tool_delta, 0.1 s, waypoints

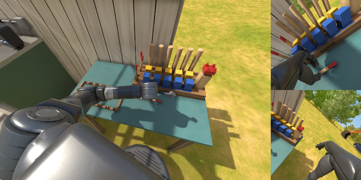R 486 270 95, 4 98 17, 27 -18 95, 96, tips 15 -12 123, 23 106 124, 6 106 125, -10 40 67, -21 39 60. L 87 549 355, 0 100 0, -23 1 -97, 24, tips 15 -27 124, 23 -65 125, 6 -67 125, -10 -40 66, -21 -39 59. Base. Head 31 50. Camera 602, -3 80 60, 100 3 0

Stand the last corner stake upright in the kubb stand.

R500500500500500500500t500500500i499500500m499500500r500500500l500500500 L500500521500500500493t501493498i500503499m500503499r500500498l500500498 B500500500 E498499
